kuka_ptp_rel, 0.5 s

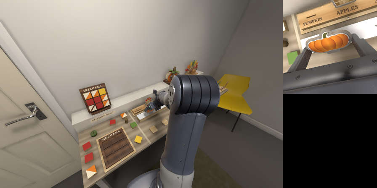R joints 19 24 100 34 33 -62, 536 -88 118, 51 15 -85, 30 -96 1, 94. Torso joints 419. Base. Camera 25 130 664, 78 -21 -59, -26 -96 0

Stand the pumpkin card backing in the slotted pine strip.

PTP_REL {A1 -3.75, A2 4.01, A3 5.24, A4 55.28, A5 -7.49, A6 -50.06}
GRIP(84.0)
